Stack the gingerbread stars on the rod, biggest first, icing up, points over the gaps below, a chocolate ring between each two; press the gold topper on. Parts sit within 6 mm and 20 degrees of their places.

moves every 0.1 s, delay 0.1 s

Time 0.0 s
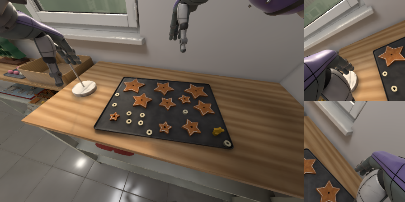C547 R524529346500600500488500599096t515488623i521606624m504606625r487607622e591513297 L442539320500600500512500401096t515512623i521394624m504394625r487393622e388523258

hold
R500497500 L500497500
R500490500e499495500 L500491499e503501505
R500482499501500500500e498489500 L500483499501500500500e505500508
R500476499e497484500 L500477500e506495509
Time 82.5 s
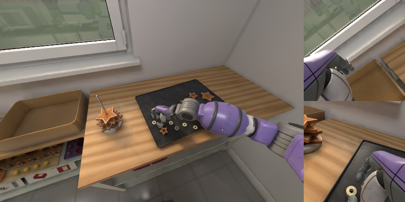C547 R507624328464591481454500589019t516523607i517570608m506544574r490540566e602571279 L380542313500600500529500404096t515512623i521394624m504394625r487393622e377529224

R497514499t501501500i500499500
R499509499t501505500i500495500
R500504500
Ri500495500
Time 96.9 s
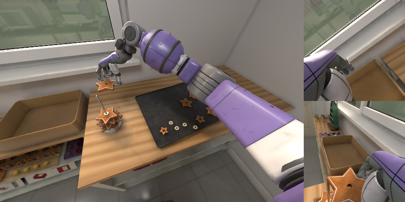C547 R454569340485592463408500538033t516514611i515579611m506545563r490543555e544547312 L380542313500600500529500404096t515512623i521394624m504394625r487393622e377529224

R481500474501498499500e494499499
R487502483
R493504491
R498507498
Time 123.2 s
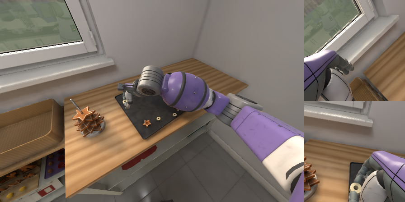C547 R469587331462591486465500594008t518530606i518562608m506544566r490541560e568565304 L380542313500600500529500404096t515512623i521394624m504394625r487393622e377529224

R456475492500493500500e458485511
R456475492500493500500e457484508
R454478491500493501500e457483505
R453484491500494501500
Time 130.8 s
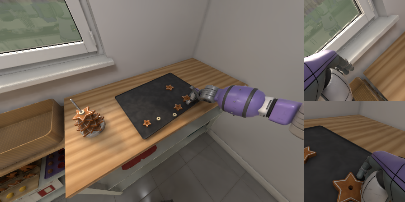C547 R565626374465591521551500586031t516515608i516579609m506543574r490541566e607555284 L380542313500600500529500404096t515512623i521394624m504394625r487393622e377529224

R499502501t500504499i500495500
R500502500t500501500i500499500
Rt500503499i500497499m500500499r500500499
Rt500507499i501494498m500500497r500500497
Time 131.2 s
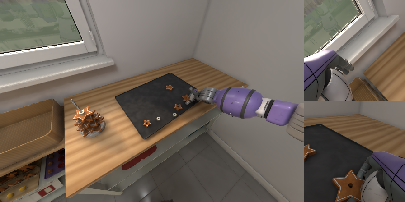C547 R565628375465591521551500586026t516518607i516575608m506543574r490541566e607556284 L380542313500600500529500404096t515512623i521394624m504394625r487393622e377529224

Rt500508498i501492497
Rm500500497r500500497
R500500500t500509498i501492498m500500497r500500497
R500491500m500500497
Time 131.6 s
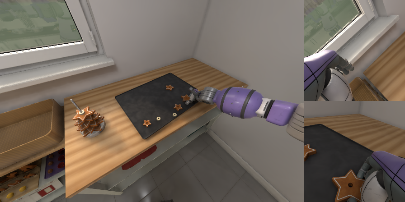C547 R565628374465591521551500586025t517519606i516575607m506544571r490541562e607556284 L380542313500600500529500404096t515512623i521394624m504394625r487393622e377529224

R500479500m500500497r500500497
R500465500e509482498
R497459498500499500500m500500497r500501497e509479498
R483463493500497500500
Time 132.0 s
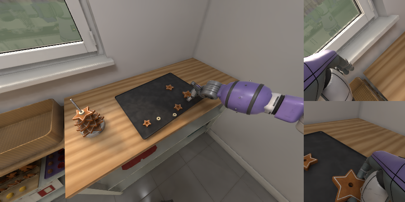C547 R564617374465591521551500586024t516520606i516575607m506544567r490541559e609552283 L380542313500600500529500404096t515512623i521394624m504394625r487393622e377529224

R469469488500495500500
R459477483500493500500m500500497r500501498
R454481481500493500500
R452483480500492500500e490497512
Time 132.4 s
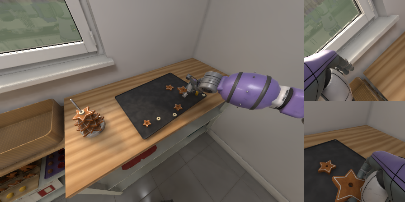C547 R550604368464591518544500590024t516520606i516575607m506544564r490542556e610548284 L380542313500600500529500404096t515512623i521394624m504394625r487393622e377529224

R452484480499492500500m500501499r500501500e488497514
R451484480499492500500e485499516
R451483480500492500500e483500517
R451483480500492500500e480499518
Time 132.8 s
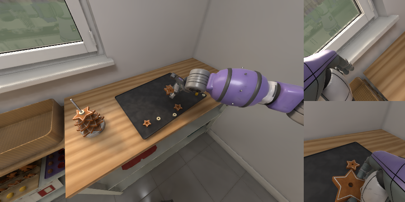C547 R528597359462591514533500594025t516520606i516575607m506545563r490543556e605547290 L380542313500600500529500404096t515512623i521394624m504394625r487393622e377529224

R452483480500493500500e477499519
R451483480500492501500e474499520
R452484480499492501500e472498520
R452483480499492500500e468497520
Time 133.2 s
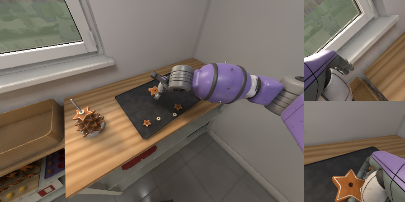C547 R507589350460591509522500598025t516520606i516575607m506545563r490543556e595547298 L380542313500600500529500404096t515512623i521394624m504394625r487393622e377529224

R452482481500493500500e466496519
R451483479500492500500e463495518
R451483480500492500500e461494517
R452483480500493500500e459493514
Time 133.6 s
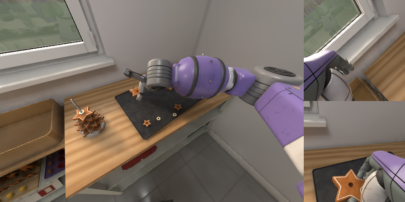C547 R486582341460591504510500599025t516520606i516575607m506545563r490543556e580545307 L380542313500600500529500404096t515512623i521394624m504394625r487393622e377529224

R451483479500492501500e457492512
R452483480500492501500e458491509
R452484481500492500500e456492507
R451485482500493500500e454491503
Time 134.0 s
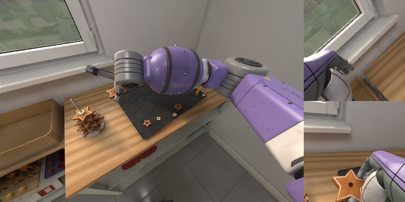C547 R464574331459591499499500600025t516520606i516575607m506545563r490543556e561542312 L380542313500600500529500404096t515512623i521394624m504394625r487393622e377529224

R451490482500493500500e455493500
R452493484500493501500e458495498
R460498488500494501500e465498496
R477499494
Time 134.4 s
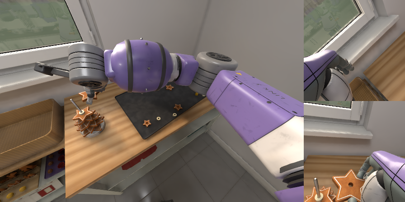C547 R443570324460591495488500599025t516520606i516575607m506545563r490543556e541538313 L380542313500600500529500404096t515512623i521394624m504394625r487393622e377529224

R493499498
R500501500500499500500
Rt502508499
hold
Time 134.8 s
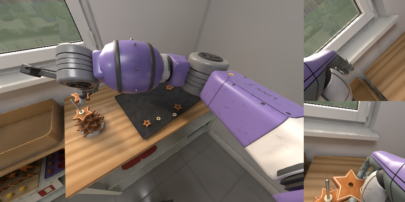C547 R439570323460591494486500599025t516520606i516575607m506545563r490543556e536538312 L380542313500600500529500404096t515512623i521394624m504394625r487393622e377529224

R498500500
R484499500501500498500e482491497
R470499499501499495500e467479493
R468500499501498494500e465476490
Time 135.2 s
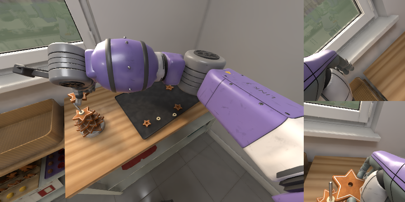C547 R434570323462592495485500599025t517520607i516574607m506545563r490543556e533536311 L380542313500600500529500404096t515512623i521394624m504394625r487393622e377529224

R474500499501499496500e472484490
R486503500500500498500
R495506500500500499500
R499507500
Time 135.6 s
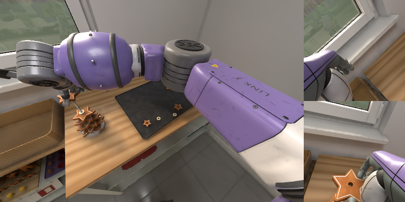C547 R425571323468594494484500599025t517520607i516574607m506545563r490543556e521530308 L380542313500600500529500404096t515512623i521394624m504394625r487393622e377529224

R500508500
R500509500
R500511500
R500520500
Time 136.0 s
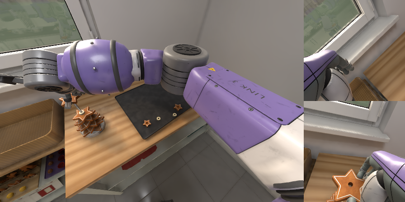C547 R425575323468594495484500599025t517520607i516574607m506545563r490543556e520532307 L380542313500600500529500404096t515512623i521394624m504394625r487393622e377529224

R500531500t499508498
R500535500e500517499
R500535500e500522498
R500526500e501523497
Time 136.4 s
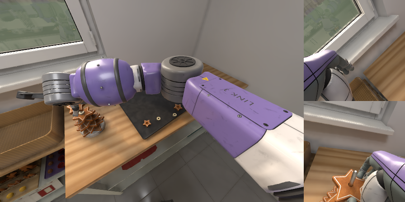C547 R425588323468594495484500599025t516520607i516575607m506545563r490543556e520538307 L380542313500600500529500404096t515512623i521394624m504394625r487393622e377529224

R500516500t501506498i501494498e501517497
R500507500t500502500i500498500
Rt500499500i500501500
Rt499499500
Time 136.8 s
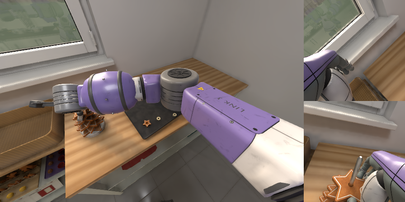C547 R425595323468594495484500599025t516519607i516575608m506545563r490543556e520546306 L380542313500600500529500404096t515512623i521394624m504394625r487393622e377529224

Rt499498501i500502500
Rt499497501i500502499
Rt499496503i499504502
Rt500497502m500499502r500499502
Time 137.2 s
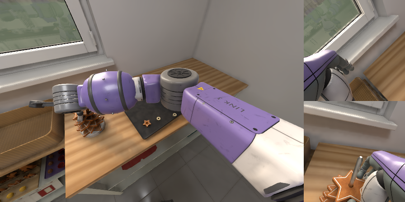C547 R425595323468594495484500599029t516517608i516577607m506545563r490543556e520546306 L380542313500600500529500404096t515512623i521394624m504394625r487393622e377529224

Rt500498501m500499506r500499505
R506491501m500498507r500499505
R513479503m500499507r500499505
R528479505m500500506r500499505
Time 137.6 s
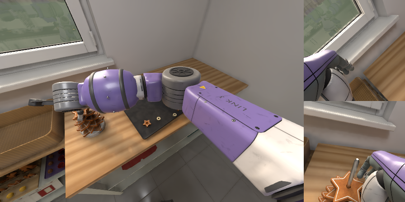C547 R427592323467594495484500599033t515514609i515580610m506543569r490542561e522545306 L380542313500600500529500404096t515512623i521394624m504394625r487393622e377529224

R543487508500501500500t500500499i500498498m500501505r500498505e541493514
R551495512500504500500t501506497i501495498e547496512
R553500513500506500500t501508497i501495498e548500508
R552504514499508501500t501505498i501496499e546503504
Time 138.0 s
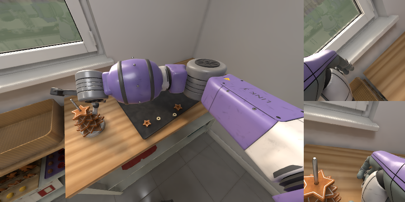C547 R445586327467594497488499599029t516516608i516577608m506544574r490540566e537542312 L380542313500600500529500404096t515512623i521394624m504394625r487393622e377529224

R552507516499510501500t501504499i501495500e545504501
R550508516500511500500i500495500e542504499
R550509516500511500500t500502500e541504496
R551509516500511500500t500502500e542504493
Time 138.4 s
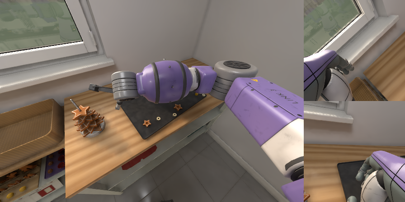C547 R468589334465594502503499600021t517522606i517571607m506544574r490540566e557543312 L380542313500600500529500404096t515512623i521394624m504394625r487393622e377529224

R551507516500511500500t499499500i500498500m500500499r500500499e541502491
R551508516500511501500t500499500i500500501m500500499r500501500e540502489
R551508516500511501500t500500501i500501500m499500500e539502486
R551508517500511500500t500501500i500501500m500500501e538501484
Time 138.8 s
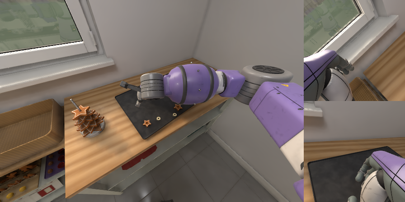C547 R490593341465593507520500598020t517522606i517570608m506544574r490540566e576545308 L380542313500600500529500404096t515512623i521394624m504394625r487393622e377529224

R549508516500511500500e533500484
R551509516500511501500r500499500e534500482
R550508516500511501500e531500481
R551508516500511500500e529499480
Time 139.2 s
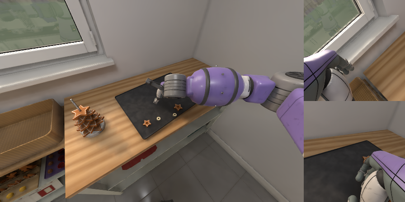C547 R513596349465593513536500593019t517523606i517571608m506544575r490540566e592545301 L380542313500600500529500404096t515512623i521394624m504394625r487393622e377529224

R550507516501511500500e526498480
R549508516501511501500e523499480
R550508517500511501500e522498480
R551508516500511500500e519498482
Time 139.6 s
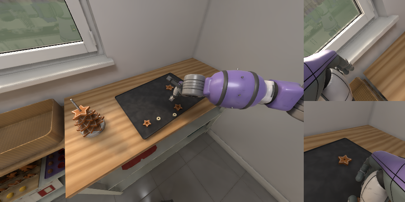C547 R535600356467592520551500586019t517523606i517571608m506544575r490540566e604545292 L380542313500600500529500404096t515512623i521394624m504394625r487393622e377529224

R551508516501511500500e516498483
R550507516501511501500e514498484
R550507516501511501500e511497487
R551509516500511500500
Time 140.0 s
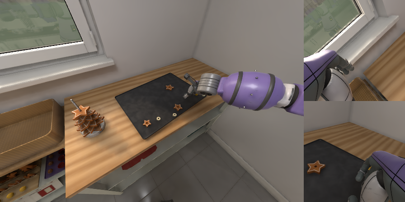C547 R557603363469592525564500577019t517523606i517571608m506544575r490540566e611544284 L380542313500600500529500404096t515512623i521394624m504394625r487393622e377529224

R550507517501511500500
R548510515501511500500
R548514515501511500500
R545516515500510500500
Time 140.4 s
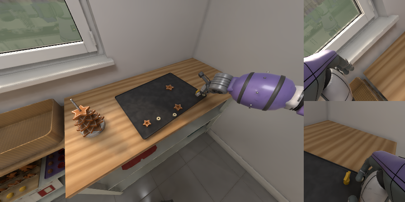C547 R579607371474591531576500565019t517523606i517571608m506544575r490540566e614544280 L380542313500600500529500404096t515512623i521394624m504394625r487393622e377529224

R539517513500509500500
R524513508501506500500e498501503
R510506503e499499502
hold
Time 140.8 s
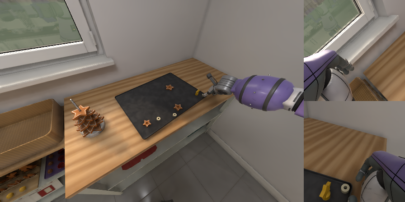C547 R594613375477591534583500556019t517523606i517571608m506544575r490540566e614545280 L380542313500600500529500404096t515512623i521394624m504394625r487393622e377529224

hold
R495510506
R491520512
R491522513
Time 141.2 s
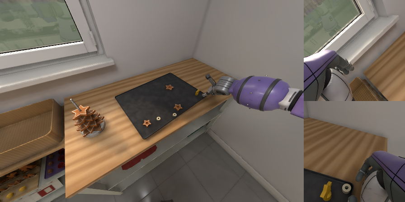C547 R592616377477591534583500556019t517523606i517571608m506544575r490540566e613546281 L380542313500600500529500404096t515512623i521394624m504394625r487393622e377529224

R494517509
R497512504
R499510501
R500510501
